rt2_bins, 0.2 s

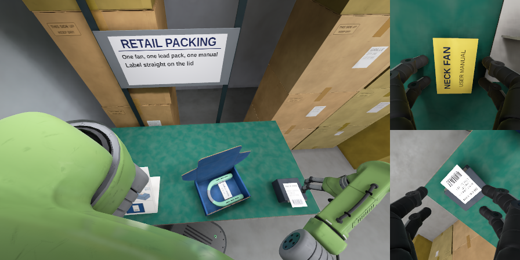R 438 -373 227, 0 0 -100, 26 97 0, 79, tips 18 -48 147, 18 47 147, -18 47 147, -18 -48 147. L 103 715 26, -2 -5 -100, -84 -55 4, 79, tips 18 48 147, 18 -47 146, -18 -47 147, -18 47 147. Base. Camera 97 35 876, 52 26 -81, 44 -90 0

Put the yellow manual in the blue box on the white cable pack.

0 128 128 128 128 128 128 94 128 128 128 128 128 128 128 128 128 128 128 128 128 128 124 128 128 128 95 128 128 128 128 128 128 128 128 128 128 128 128 128 128 128
